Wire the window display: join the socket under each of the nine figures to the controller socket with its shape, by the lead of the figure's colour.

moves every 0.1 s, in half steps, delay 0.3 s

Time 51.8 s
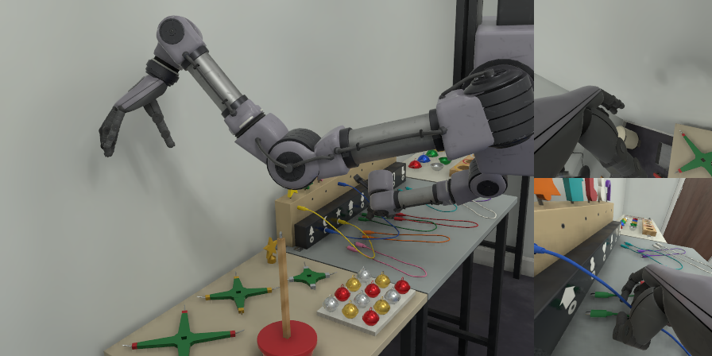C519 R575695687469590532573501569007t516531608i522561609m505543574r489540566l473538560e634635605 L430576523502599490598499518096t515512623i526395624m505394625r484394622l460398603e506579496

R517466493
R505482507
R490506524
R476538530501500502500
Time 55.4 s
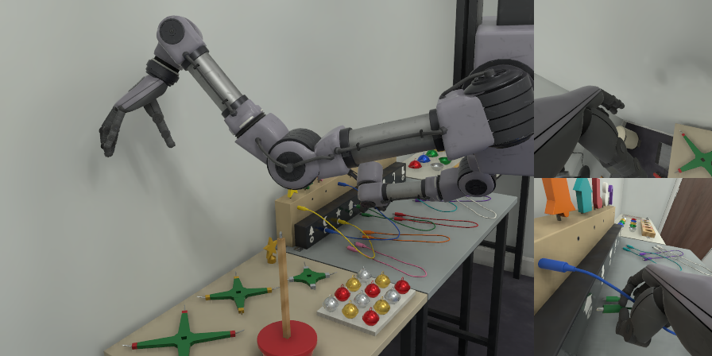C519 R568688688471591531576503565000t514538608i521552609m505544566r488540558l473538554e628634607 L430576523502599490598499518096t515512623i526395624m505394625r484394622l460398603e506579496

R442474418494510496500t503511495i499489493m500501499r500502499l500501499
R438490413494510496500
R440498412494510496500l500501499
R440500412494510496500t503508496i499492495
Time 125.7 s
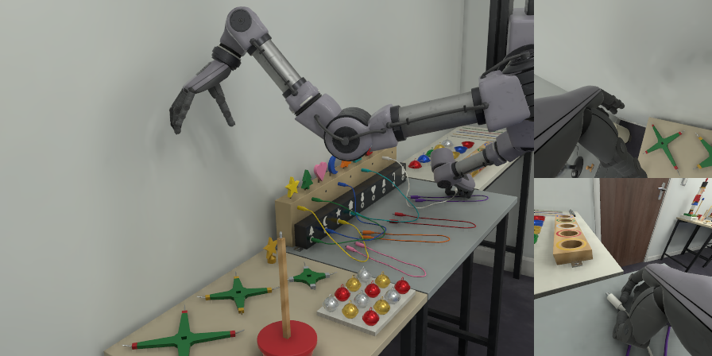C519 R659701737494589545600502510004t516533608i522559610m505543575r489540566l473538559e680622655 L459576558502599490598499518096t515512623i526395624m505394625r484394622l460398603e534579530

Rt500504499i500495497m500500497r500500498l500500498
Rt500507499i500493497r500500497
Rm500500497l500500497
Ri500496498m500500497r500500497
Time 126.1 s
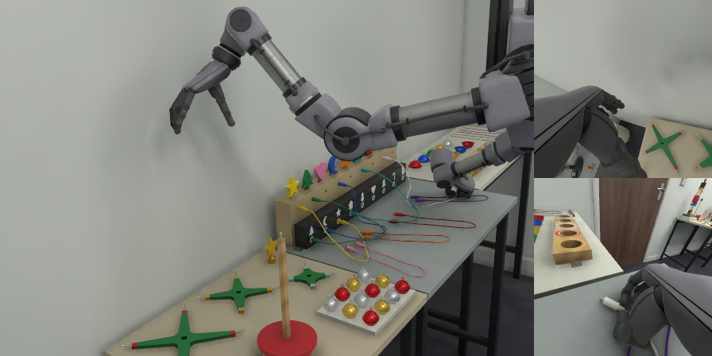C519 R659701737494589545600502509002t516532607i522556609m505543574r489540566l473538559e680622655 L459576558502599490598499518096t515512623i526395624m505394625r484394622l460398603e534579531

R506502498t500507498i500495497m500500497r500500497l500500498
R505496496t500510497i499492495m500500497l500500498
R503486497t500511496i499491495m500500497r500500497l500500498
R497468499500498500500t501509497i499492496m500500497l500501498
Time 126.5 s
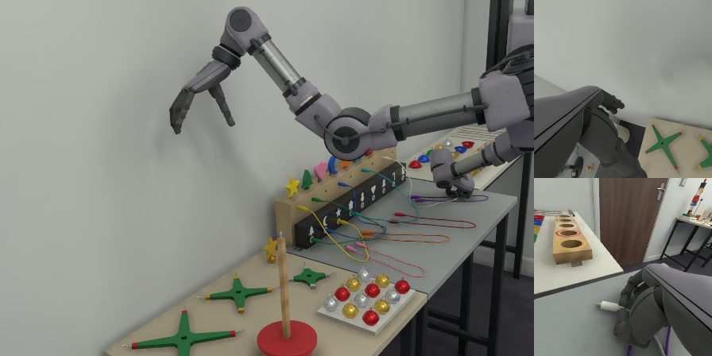C519 R659701737494589545600502509000t517535607i521552608m505544570r489540563l473538556e680622655 L459576558502599490598500518096t515512623i526395624m505394625r484394622l460398603e534579531

R491452499497496499500t502505498i500495498m500500497r500501497l500501498
R482434494496494500500t502504499i500496499m500500497l500501498
R471424488493492499500t502506498i500495498l500501498
R455420480493492499500t502505498i500496498m500501498r500502499
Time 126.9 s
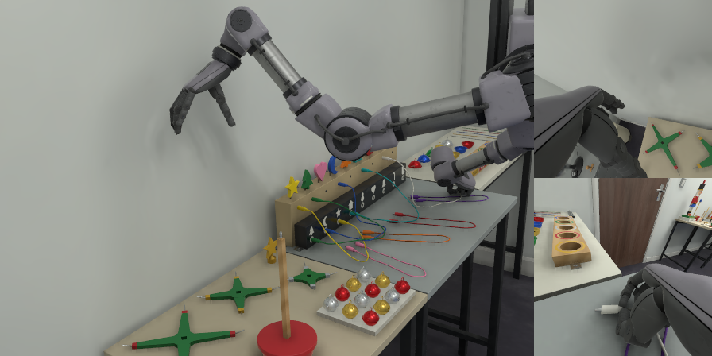C519 R659698737494589544600502509000t514537607i521551608m505544567r489540559l473538554e683621656 L459576558502599490598499518096t515512623i526395624m505394625r484394622l460398603e534579531

R439426473493492499500t502504498m500501501r500501501l500501500
R422448463493492499500m500500503r500500502l500500502
R411472457493492499500m500500504r500499503l500499503
R403490454493492499500r500499503
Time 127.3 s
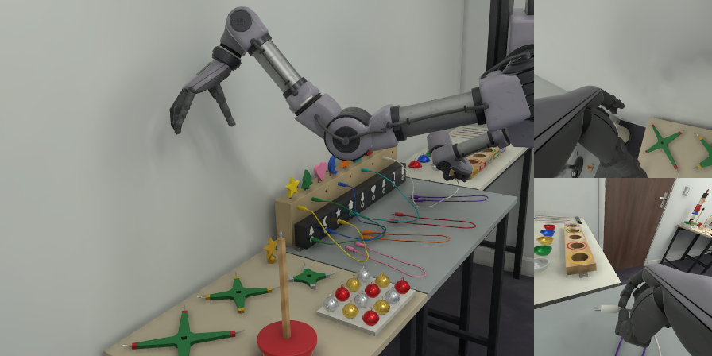C519 R653684734493591541599501514000t514537608i521551609m505544564r488541557l472539552e690611663 L459576558503599490598499518096t515512623i526395624m505394625r484394622l460398603e534579531

R400496453493492499500m500500502l500499502
R400500453495492498500
R403502454496492500500m500499501
R400502453494492500500
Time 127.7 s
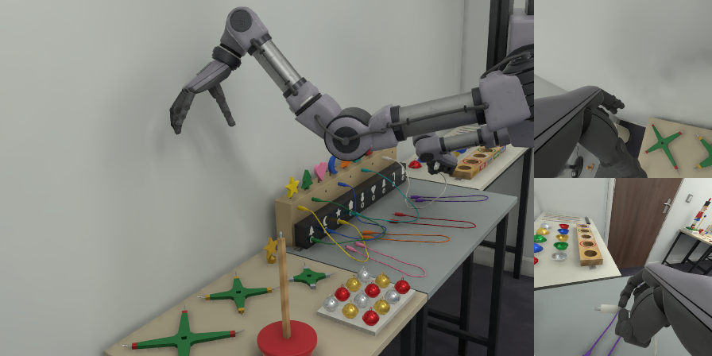C519 R636676726492593536598501520000t515537608i521551609m505544567r488541560l473539554e682618660 L459576558502599490598500518096t515512623i526395624m505394625r484394622l460398603e534579531

R403500454493492499500
R404500456495494498500m500500499r500501499l500500499
R403504454495492498500l500501499
R404518458496492500500m500501498l500501498
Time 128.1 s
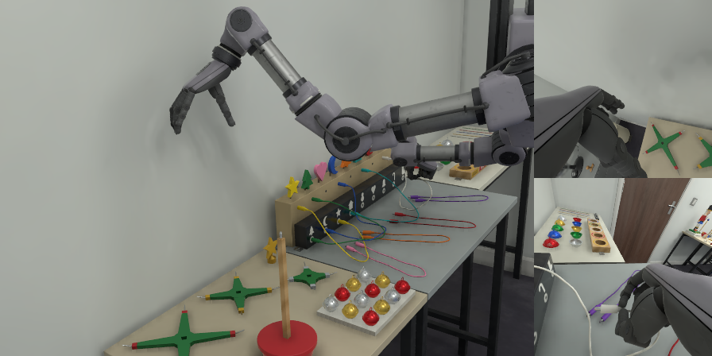C519 R615676716490595531597501526000t515537608i521551609m505543568r489541561l473538555e663631649 L459576558502599490598500518096t515512623i526395624m505394625r484394622l460398603e534579531

R412536465496492500500r500500499
R427556476493492499500
R444566486493492499500
R465564495494492500500
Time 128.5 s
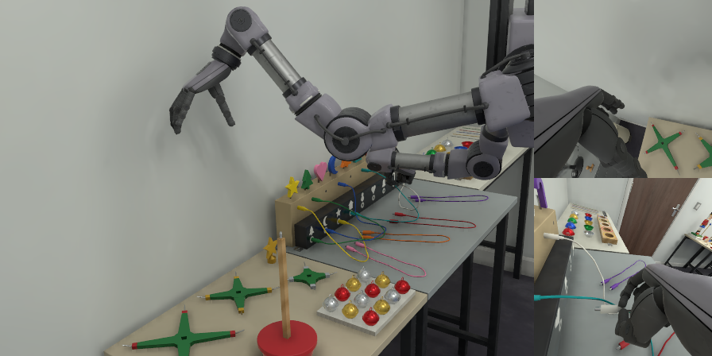C519 R596677706490596527595501531000t515536608i521551609m505544567r488542560l473539554e642636639 L459576558502599490598500518096t515512623i526395624m505394625r484394622l460398603e534579531

R476556499496494500500m500500501l500500501
R485540500496494500500r500500501
R487528501
R494514500498498501500m500499501r500500502l500499501
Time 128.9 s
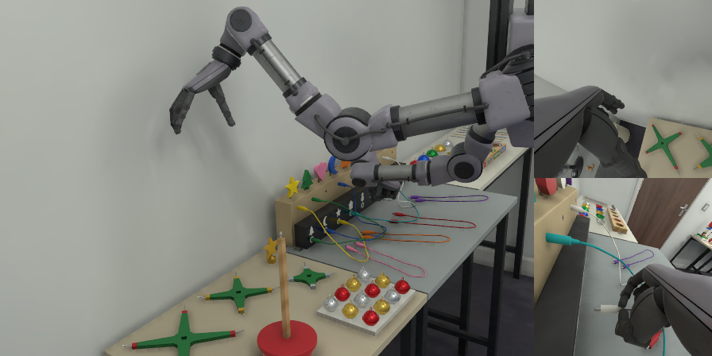C519 R583690703490597522593502536000t515536608i521551609m505544566r488542559l473539553e629634634 L459576558502599490598500518096t515512623i526395624m505394625r484394622l460398603e534579531

R498508501
Rr500499500
Rm500500499r500500499l500500499
R498500501500498500500r500500498l500501499
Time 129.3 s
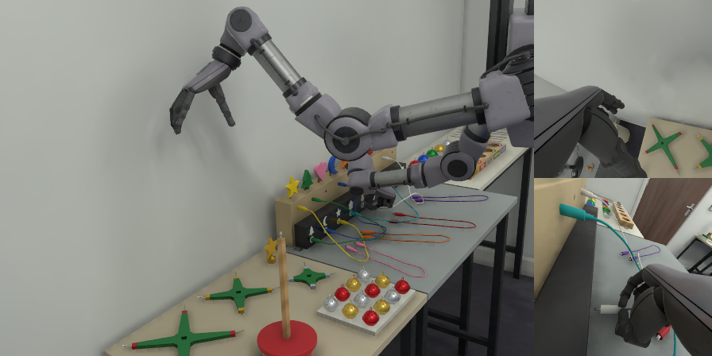C519 R580696703490598519592502539000t515536608i521551609m505544567r488542560l473539554e625633634 L459576558502599490598500518096t515512623i526395624m505394625r484394622l460398603e534579531

R500500500m500501498
hold
R500500500501500502500
R499500503504496505500
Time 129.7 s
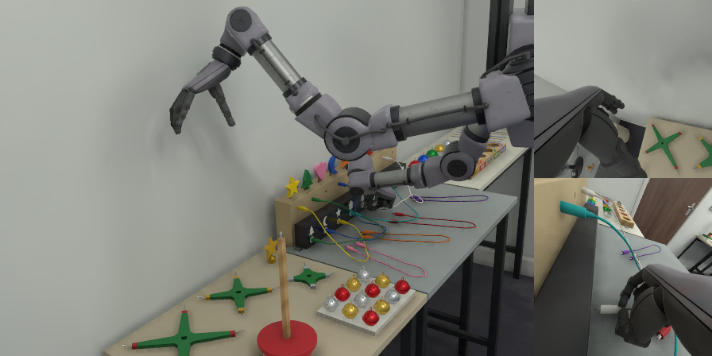C519 R580697703490598519592502539000t515536608i521551609m505544567r488541560l473539554e625633634 L459576558502599490598499518096t515512623i526395624m505394625r484394622l460398603e534579531

R499500503508494510500
R501500502509492511500
R498500501510490513500
R495500504
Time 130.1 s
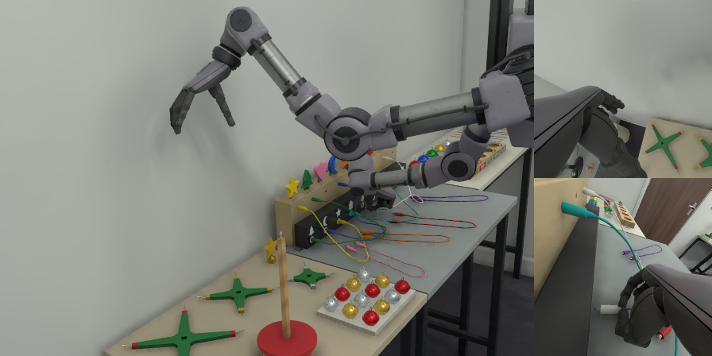C519 R580696703488597520591503540000t515536608i521551609m505544566r488541559l473539554e626634634 L459576558502599490598499518096t515512623i526395624m505394625r484394622l460398603e534579531

R493500505
R489498509
R489498509
R484496513
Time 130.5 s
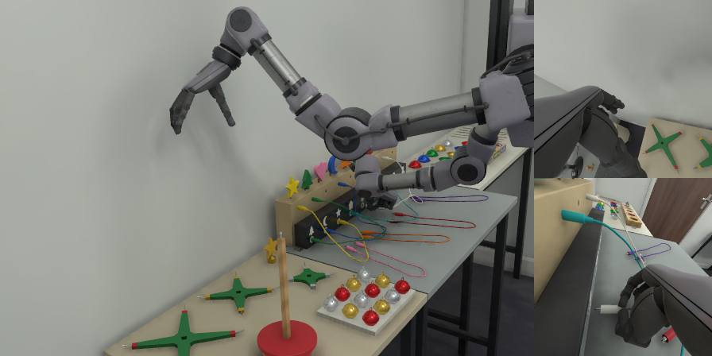C519 R580697703480595524589507546000t515536608i521551609m505544566r488541559l473539554e631636632 L459576558503599490598499518096t515512623i526395624m505394625r484394622l460398603e534579531

R476494516t502505498i500495498r500501499l500500499
R471490519t502506498m500500499
R467488520i499493497
R469488519i500494497
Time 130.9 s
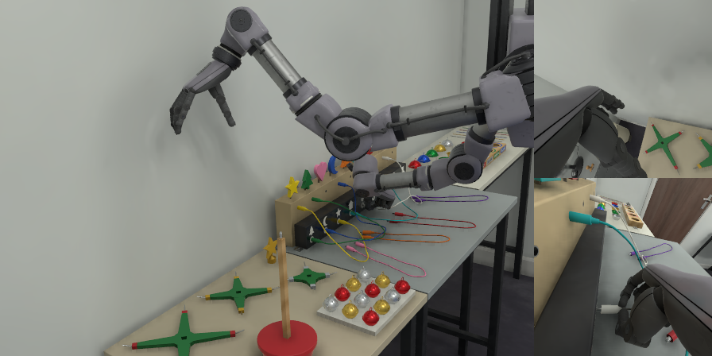C519 R578697705480595524589507546000t514537608i521551609m505544566r488541559l473539554e628635633 L459576558502599490598499518096t515512623i526395624m505394625r484394622l460398603e534579531

R467488520t502504498i500495498m500500501r500499501
Rm500500502r500499502l500500501
R472488520m500499503l500499502
R488494512t502503499r500500502
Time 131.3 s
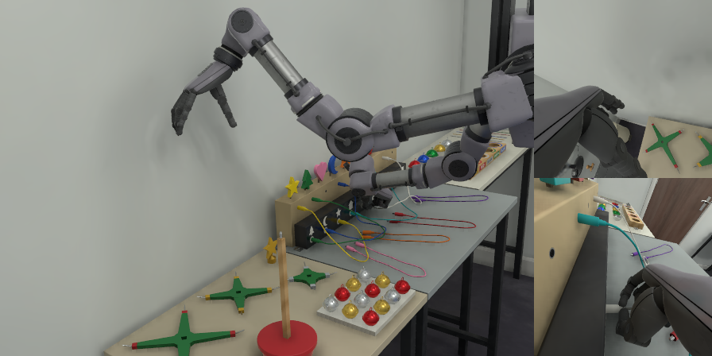C519 R576696706481595524589506545000t514538608i521552609m505544565r488542558l473539553e624633634 L460577557503599489598499518096t515512623i526395624m505394625r484394622l460398603e535579531

R502498504m500500502
R503500501
hold
hold
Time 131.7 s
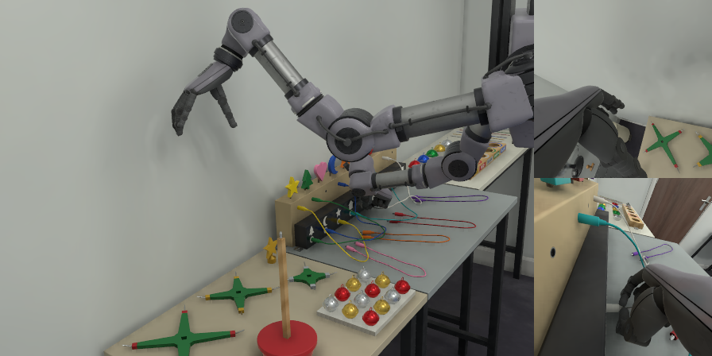C519 R576696706480595524589507545000t514538608i521553609m505544568r488541560l473538555e625633634 L459577557503599490598499518096t515512623i526395624m505394625r484394622l460398603e534579531

R502500499r500499501l500500501
R507500495t502502499i500499499m500500501r500499502l500500502
R514498488t501497499i500505500m500499504r500499503l500500503
R525494481t501495500i501510500m500499505r500499504l500499504
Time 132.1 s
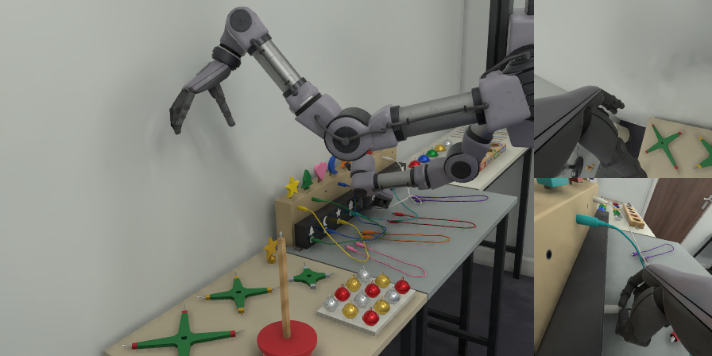C519 R576696706479595525589507546000t514537609i521551609m505544569r488541561l473538555e627634634 L459576558502599490598499518096t515512623i526395624m505394625r484394622l460398603e534579531

R535480475503496501500t500495500i501510501m500500504
R541462474503494501500r500500502
R550442484503490501500i500502500
R560430499504488500500
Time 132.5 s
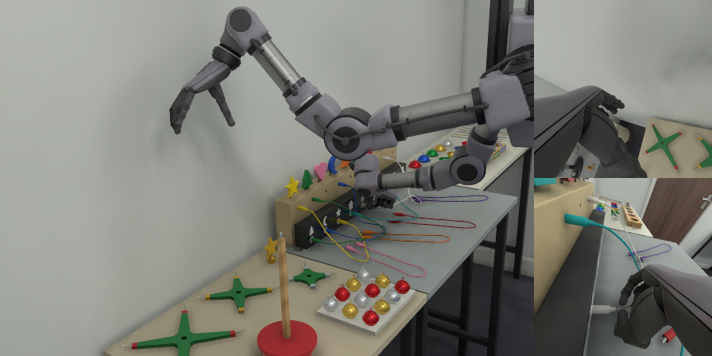C519 R580695703479595525588507546002t516534608i522558609m505543573r489540565l473538559e631636632 L459576558502599490598499518096t515512623i526395624m505394625r484394622l460398603e534579531

R582446514505488502500
R601472519505488502500
R614490519504488500500
R617498521504486500500
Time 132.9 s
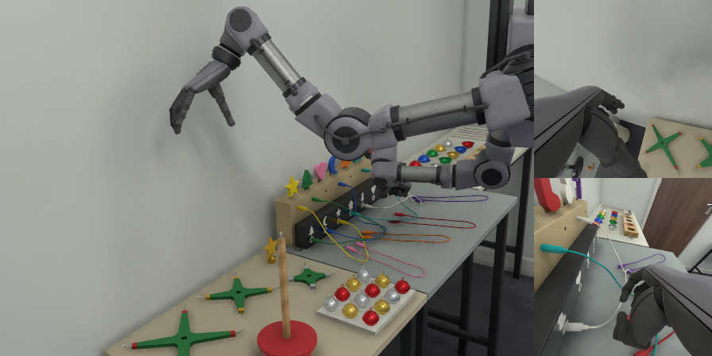C519 R591683701476594526585507553007t515531609i522562610m505544574r489540566l473537560e647639630 L459576558503599490598499518096t515512623i526395624m505394625r484394622l460398603e534579530

R615502521505486502500
R615502521505486502500
R614504519505488502500
R610510519504490500500
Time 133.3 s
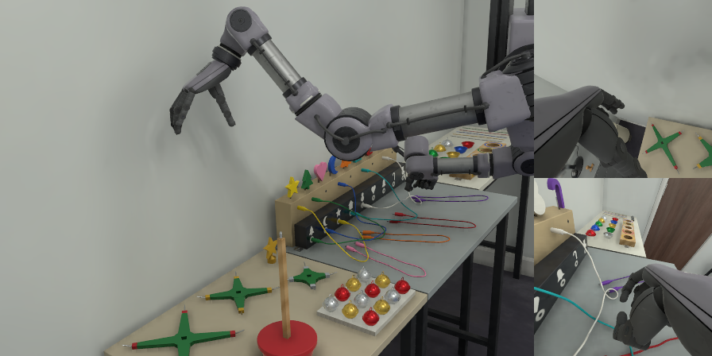C519 R614681705473592527579506561007t515531609i522562610m505544574r489540566l473537560e675634637 L459576558503599490598499518096t515512623i526395624m505394625r484394622l460398603e534579530

R586524514503492501500
R558538510503492501500
R532538504
R518530501
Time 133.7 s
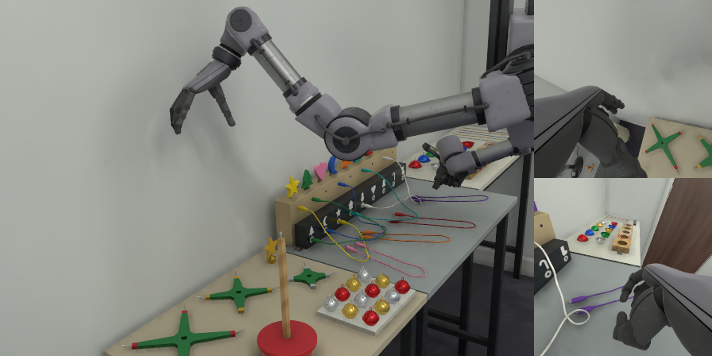C519 R637682709470591528574504567007t515531609i522562610m505544574r489540566l473537560e702613649 L459576558503599490598499518096t515512623i526395624m505394625r484394622l460398603e534579530

R509516501
R503506501
hold
hold
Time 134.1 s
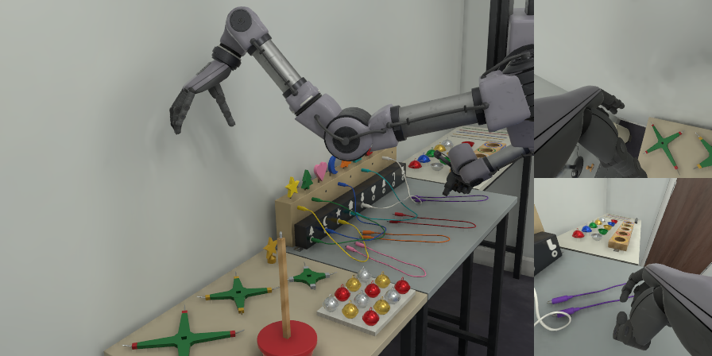C519 R643689710468591528572504569007t515531609i522562610m505544574r489540566l473537560e706610648 L459576558502599490598499518096t515512623i526395624m505394625r484394622l460398603e534579530

B500500501
B498496510
B494487527
B490478546
B488472559
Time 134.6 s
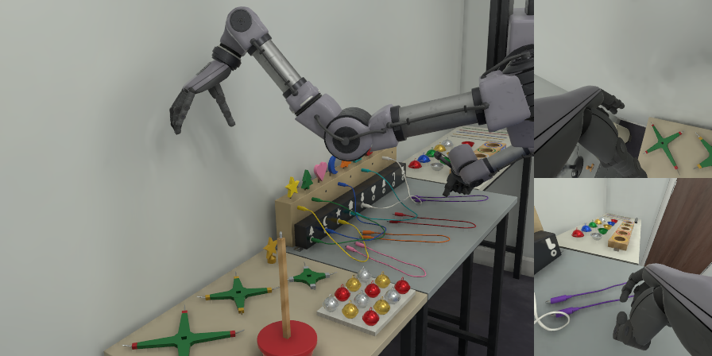C519 R643690710468591528572504569007t515531609i522562610m505544574r489540566l473537560e706610647 L459576557502599490598499518096t515512623i526395624m505394625r484394622l460398603e534579530

R501500502500498500500 B487469565
B488470562
B490476549
B493484534
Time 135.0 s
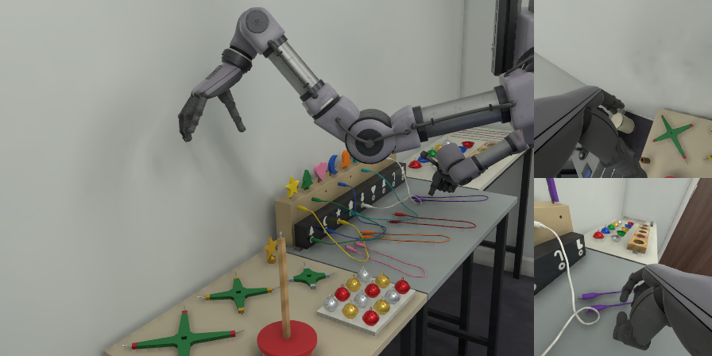C519 R628690716465591523562504578007t515531609i522562610m505544574r489540566l473537560e701610660 L467576540504599490595499532096t515512623i526395624m505394625r484394622l460398603e543579525

hold
hold
hold
hold
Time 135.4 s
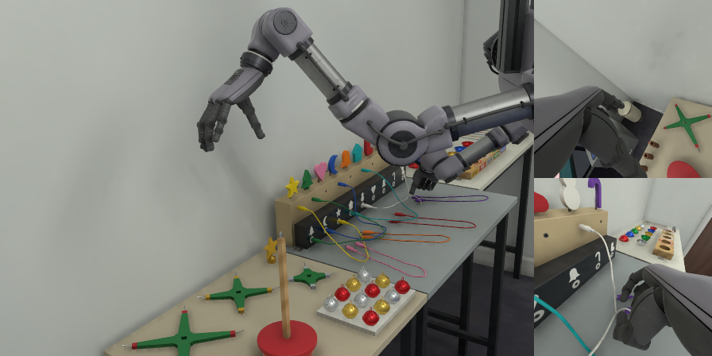C519 R614690721462591519551504586007t515531609i522562610m505544574r489540566l473537560e692610676 L476576525505599491590499543096t515512623i526395624m505394625r484394622l460398603e556579518

hold
hold
R500498500
R506484504500498500500
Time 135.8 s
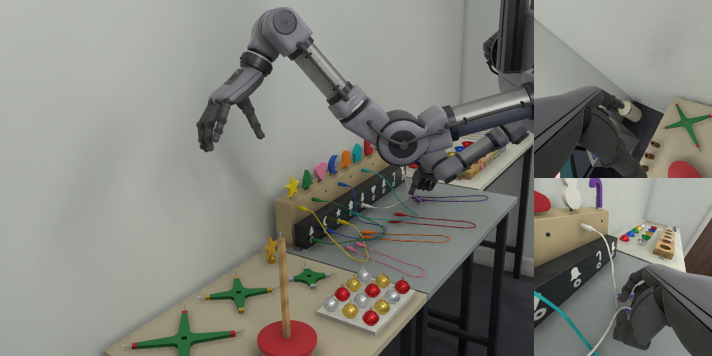C519 R614690720462591519551504586007t515531609i522562610m505544574r489540566l473537560e691610676 L476576525505599491590499543096t515512623i526395624m505394625r484394622l460398603e556579518

R513468510502498499500
R530456524504496498500
R544458534506496498500
R554490540504494498500
R550530538500494500500
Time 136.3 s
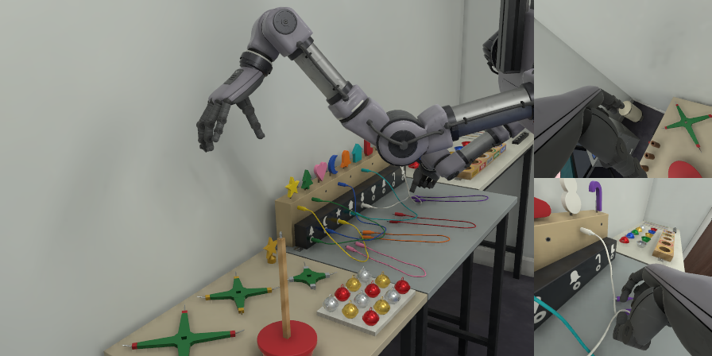C519 R615687721462591519550503586007t515531609i522562610m505544574r489540566l473537560e692605680 L476576525505599491590499543096t515512623i526395624m505394625r484394622l460398603e556579518

R539554525499494503500
R523556514500494504500
R512546508500496504500
R506532504501496502500
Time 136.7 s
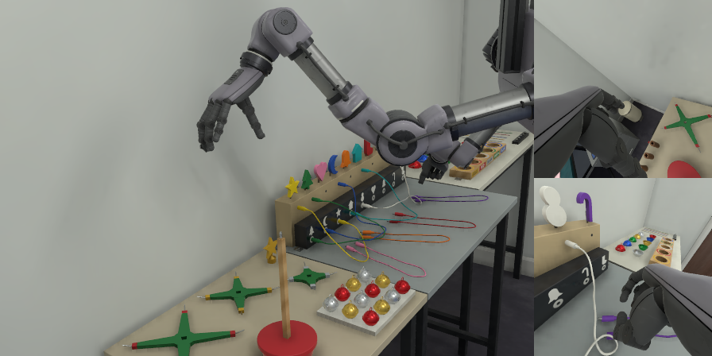C519 R625684729462590519547501588007t515531609i522562610m505544574r489540566l473537560e693589691 L476576525505599491590499543096t515512623i526395624m505394625r484394622l460398603e556579518

R503518503
R503510501
hold
hold
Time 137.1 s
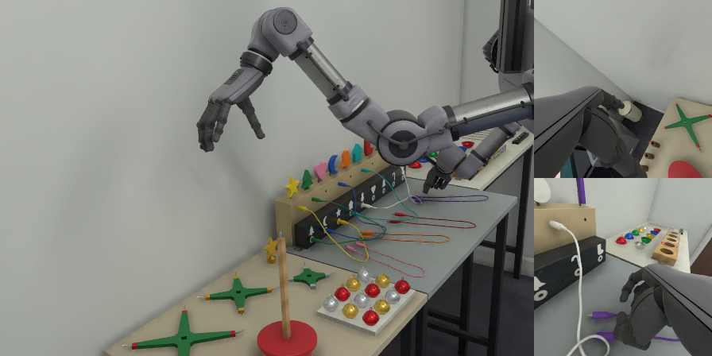C519 R628694731459590518544502590007t515531609i522562610m505544574r489540566l473537560e696599682 L476576525505599491590499543096t515512623i526395624m505394625r484394622l460398603e556579518

hold
R488512503
R476522506500498500500
R474526504
